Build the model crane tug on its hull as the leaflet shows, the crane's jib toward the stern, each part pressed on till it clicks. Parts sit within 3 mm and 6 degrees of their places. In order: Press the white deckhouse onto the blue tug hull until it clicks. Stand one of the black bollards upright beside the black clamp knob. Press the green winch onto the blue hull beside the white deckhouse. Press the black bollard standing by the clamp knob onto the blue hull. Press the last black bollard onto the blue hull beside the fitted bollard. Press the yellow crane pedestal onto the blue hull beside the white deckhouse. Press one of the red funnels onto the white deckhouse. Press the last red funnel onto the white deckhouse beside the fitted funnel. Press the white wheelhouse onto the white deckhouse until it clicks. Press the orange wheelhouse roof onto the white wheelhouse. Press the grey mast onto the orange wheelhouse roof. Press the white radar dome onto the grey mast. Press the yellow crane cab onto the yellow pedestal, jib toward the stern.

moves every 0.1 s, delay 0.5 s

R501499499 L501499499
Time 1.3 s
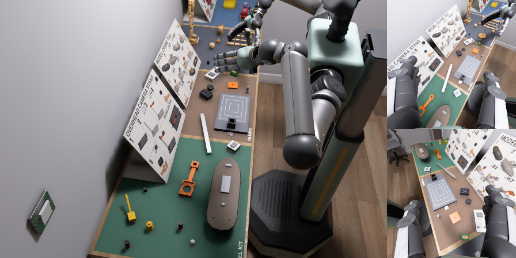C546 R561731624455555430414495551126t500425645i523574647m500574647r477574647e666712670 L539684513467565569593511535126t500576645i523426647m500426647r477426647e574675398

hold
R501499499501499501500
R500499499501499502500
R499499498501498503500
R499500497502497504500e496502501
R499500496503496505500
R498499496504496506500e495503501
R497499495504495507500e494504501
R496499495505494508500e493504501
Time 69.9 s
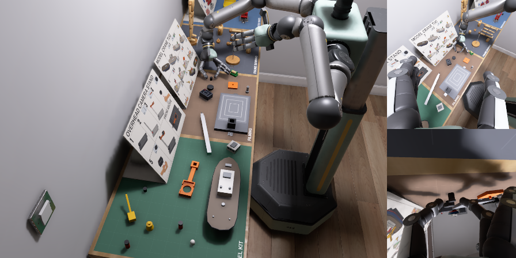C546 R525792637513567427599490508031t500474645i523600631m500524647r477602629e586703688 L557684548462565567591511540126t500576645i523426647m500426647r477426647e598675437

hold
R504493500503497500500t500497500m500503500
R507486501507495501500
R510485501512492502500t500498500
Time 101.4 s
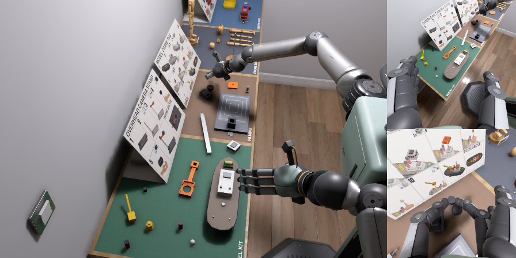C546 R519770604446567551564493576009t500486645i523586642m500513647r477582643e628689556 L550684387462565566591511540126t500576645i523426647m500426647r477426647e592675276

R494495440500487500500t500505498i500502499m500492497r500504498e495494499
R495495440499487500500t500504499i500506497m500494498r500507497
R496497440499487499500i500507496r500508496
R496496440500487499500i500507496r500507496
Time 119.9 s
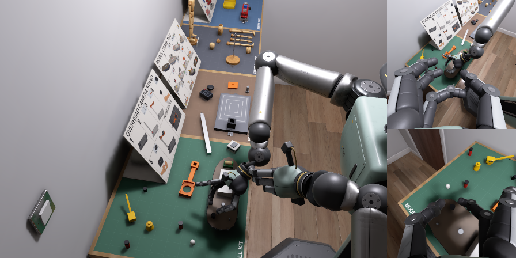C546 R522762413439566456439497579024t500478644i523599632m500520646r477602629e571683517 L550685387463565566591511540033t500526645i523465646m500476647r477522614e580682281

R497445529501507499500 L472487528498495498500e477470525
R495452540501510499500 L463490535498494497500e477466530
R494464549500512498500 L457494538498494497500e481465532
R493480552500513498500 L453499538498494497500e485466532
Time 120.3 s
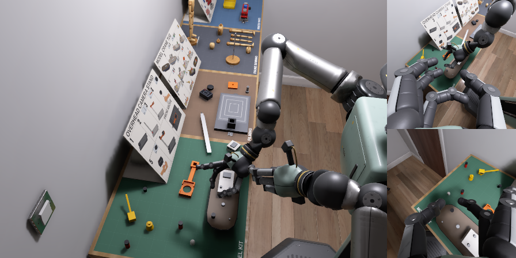C546 R522733417438567459442497581024t500478644i523599632m500520646r477602629e576664518 L548681389462565566590511541033t500526645i523465646m500476647r477523603e576678284

R493492551500513498500 L449502538498494497500e488465534
R494503545501511498500 L448506536498494497500e486472537
R495509537501509498500 L448509535499494498500e480484541
R496515525500506499500 L449514533499494498500
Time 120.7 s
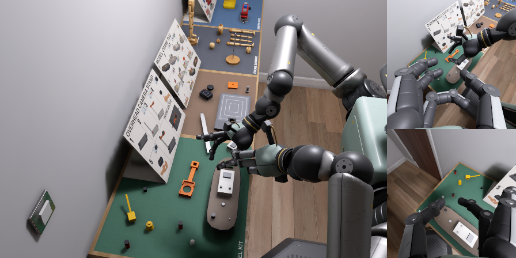C546 R520715430435568467452497588024t500478644i523599632m500520646r477602629e588653526 L535678400461569561588508547033t500526645i523465646m500476647r477522598e566664296

R498517514500504500500 L450519532499495498500
R500511506 L452524530499496498500
L453528528500496498500
R502499499 L456534526500496498500
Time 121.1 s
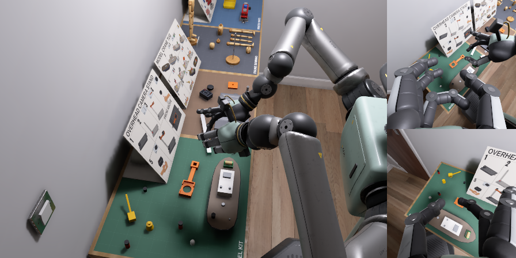C546 R516712451432570478468498595024t500478644i523599632m500520646r477602629e596654534 L512679416460573555584505554033t500526645i523465646m500476647r477522598e559652312

L460539523500496499500
L462545521500497499500
L466548519500497499500
L471552516500497499500e492516530
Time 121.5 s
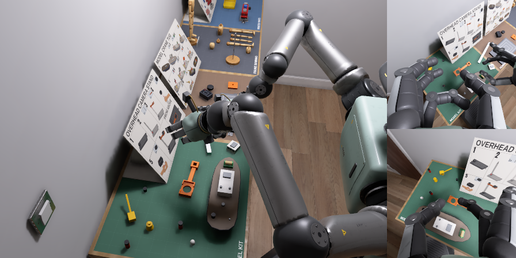C546 R515718457432571482473499596024t500478644i523599632m500520646r477602629e596657536 L490689430460576551580503560033t500526645i523465646m500476647r477522598e550654331

L474556514500498499500e496510528
L478557511e495516525
L482559509501499500500e493524524
L486560507501498499500e494529522
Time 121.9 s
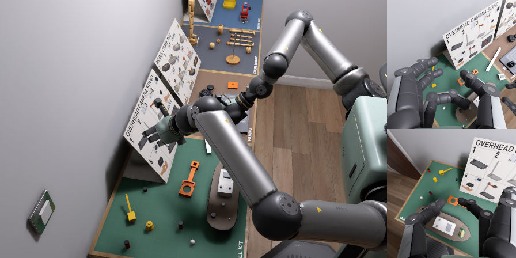C546 R515718457432571482473498596024t500478644i523599632m500520646r477602629e596657536 L472706439460578548577501563033t500526645i523465646m500476647r477522598e543662346

L489561505
L492562504
L494560502
L496555501
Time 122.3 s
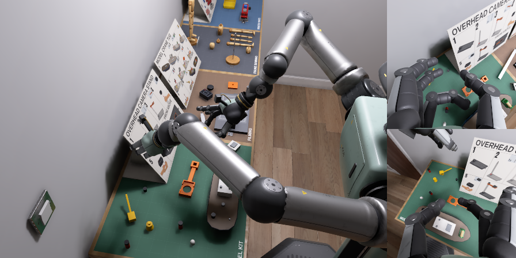C546 R515718457432571482473498596024t500478644i523599632m500520646r477602629e597657536 L461730445460579546576500565033t500526645i523465646m500476647r477522598e541668357

L498549500
L499541500
L500535499
L501528499
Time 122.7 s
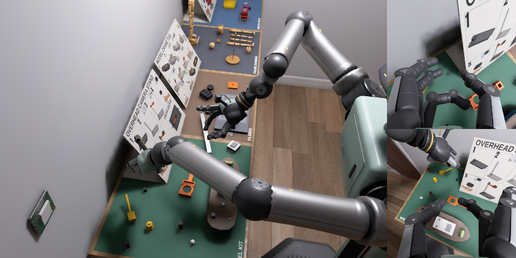C546 R515718457432571482473498596024t500478644i523599632m500520646r477602629e597657536 L455757448460579546575499567033t500526645i523465646m500476647r477522598e539683364

L501521498
L502514499
L502508499
L501504499
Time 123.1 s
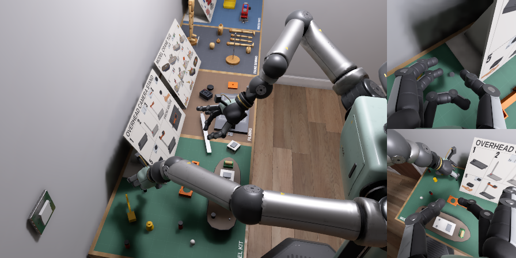C546 R515718457432571482473498596024t500478644i523599632m500520646r477602629e597657536 L454778449460579547575499566033t500526645i523465646m500476647r477522598e540696370

L502501498499500500500
hold
hold
hold
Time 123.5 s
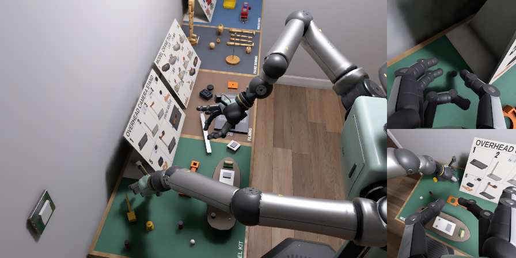C546 R515718457432571482473498596024t500478644i523599632m500520646r477602629e597657536 L454787448460579547575499567033t500526645i523465646m500476647r477522598e541701372

hold
R501499498 L502498499
R501499497 L503497498
hold
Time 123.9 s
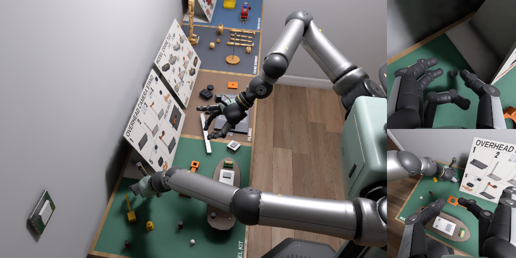C546 R515718457432571482473499596024t500478644i523599632m500520646r477602629e597657536 L454788448460579546575499567033t500526645i523465646m500476647r477522598e541701373

hold
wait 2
L503501502
L504503504501499501500
L504509503
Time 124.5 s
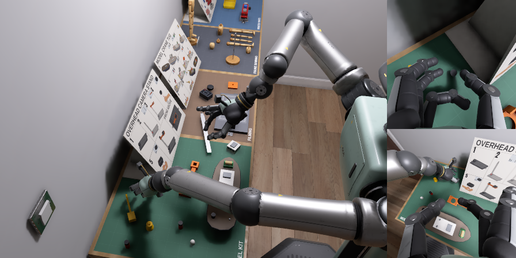C546 R515718457432571482473499596024t500478644i523599632m500520646r477602629e596657536 L454787448460579546575499567033t500526645i523465646m500476647r477522598e541701372

L502513500500500500500
L501511499
L501505499
L502501499
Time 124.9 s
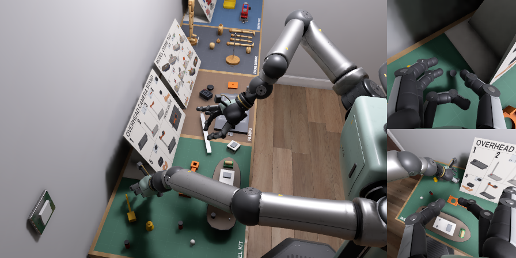C546 R515718457432571482473499596024t500478644i523599632m500520646r477602629e596657536 L454788449459579546574499567033t500526645i523465646m500476647r477522598e541701372

hold
hold
hold
hold
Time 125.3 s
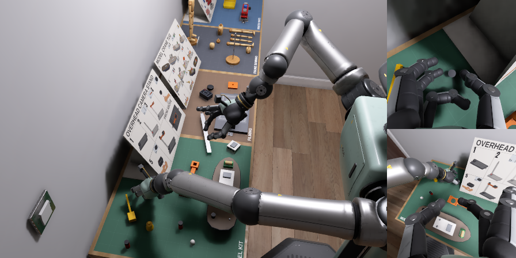C546 R515718457432571482473499596024t500478644i523599632m500520646r477602629e596657535 L454793450459579546574499567033t500526645i523465646m500476647r477522598e542705375

hold
Lt500494501m500504501
Lm500508498
Lt500493501
Lt500492500m500508498
Lt500493499m500508497
Lt500495499m500507498
Lm500507497
Lt500495498m500507497
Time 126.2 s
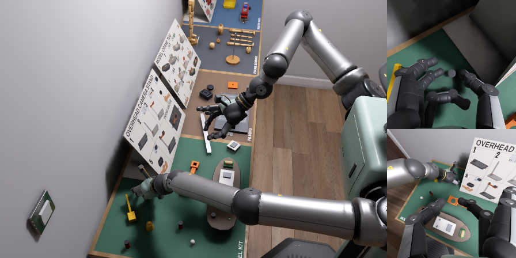C546 R515718457432571482473499596024t500478644i523599632m500520646r477602629e596657536 L454793450459579546574499567024t500522646i523465646m500480646r477522598e542705375

Lt500493498m500507497
Lt500491497
Lt500490497
Lt500489496
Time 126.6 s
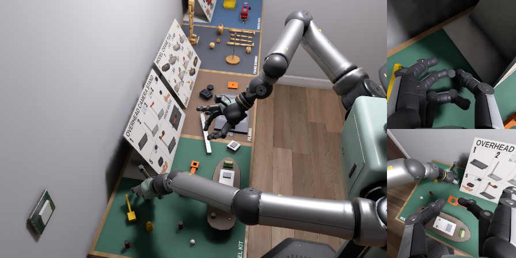C546 R515718457432571482473499596024t500478644i523599632m500520646r477602629e596657536 L454793450459579546574499567013t500517646i523465646m500486644r477522598e542705375

L502498498t500489496
L502491498
L503482498
L507474497
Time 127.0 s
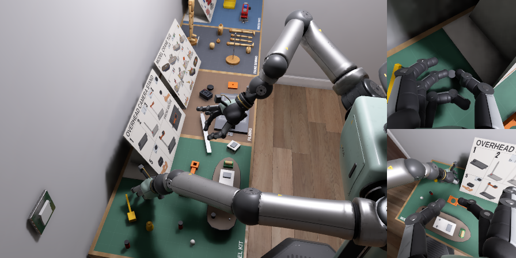C546 R515718457432571482473499596024t500478644i523599632m500520646r477602629e596657536 L454793450459579546574499567011t500516645i523465646m500487644r477522598e542705375

L512468494e493471480
L522464488501501499500e494463467
L534464483e495465455
L544471478501502499500e499470452
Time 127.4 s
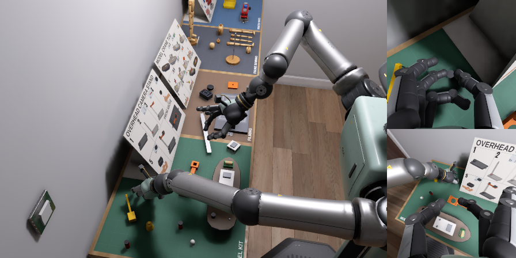C546 R515718457432571482473499596024t500478644i523599632m500520646r477602629e596657536 L455791450459579546574499567011t500513645i523465646m500484644r477522598e541702373

L550477475
L554485473500502499500
L555488474500502499500
L555494473500502499500e510495456
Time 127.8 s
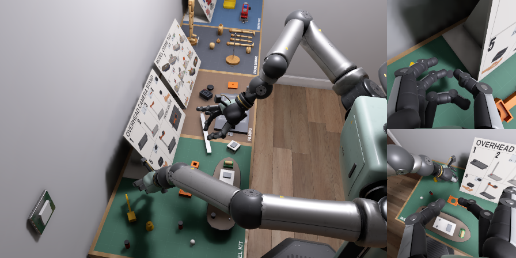C546 R515718457432571482473499596024t500478644i523599632m500520646r477602629e596657536 L462777446460579547575499567011t500513645i523465646m500484644r477522598e538687357

L555497473501502499500
L556499473501502499500
L555500474500502499500
L552503475500502498500
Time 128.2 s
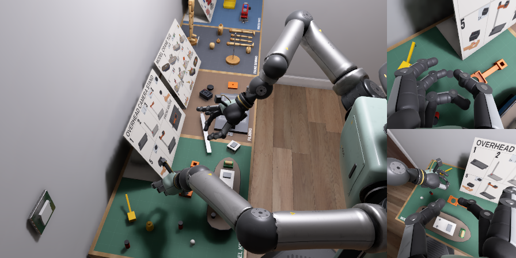C546 R515718456432571482473499596024t500478644i523599632m500520646r477602629e596657536 L484768436461579548576498565011t500513645i523465646m500484644r477522598e541677336

L549504476500502499500
L543505479500502499500
L537507482e510505481
L531510485500501499500e508505486
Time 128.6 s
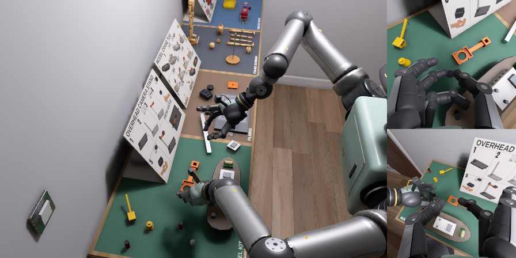C546 R515718456432571482473498596024t500478644i523599632m500520646r477602629e596657536 L508766424462578550578497563011t500513645i523465646m500484644r477522598e547677319

L524511489
L516511493
L510511496
L504507498
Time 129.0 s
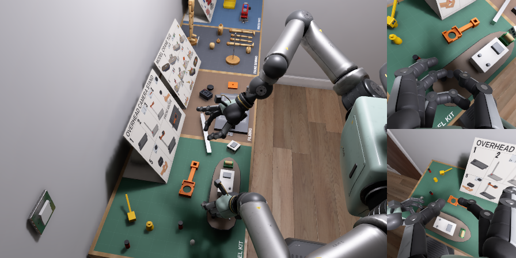C546 R515718456432571482473498596024t500478644i523599632m500520646r477602629e596657536 L528768415465578551579496561011t500513645i523465646m500484644r477522598e553679308

L501502499
hold
hold
hold
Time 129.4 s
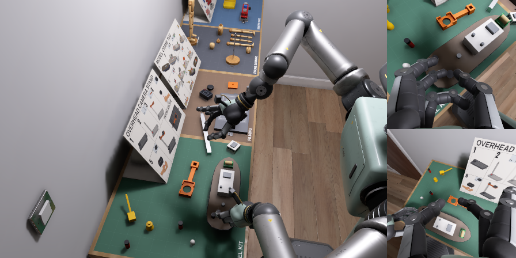C546 R515718456432571482473498596024t500478644i523599632m500520646r477602629e596658535 L537773410466579551580495560011t500513645i523465646m500484644r477522598e554682305

hold
L500499502
hold
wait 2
L501503499500501500500
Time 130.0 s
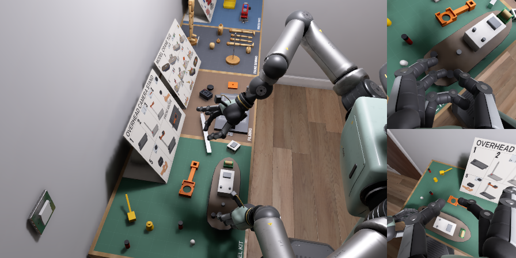C546 R515718456432571482473498596024t500478644i523599632m500520646r477602629e596658535 L537775410466579551580495560011t500513645i523465646m500484644r477522598e554683304

L502505498
L502504498500501501500
hold
hold
hold
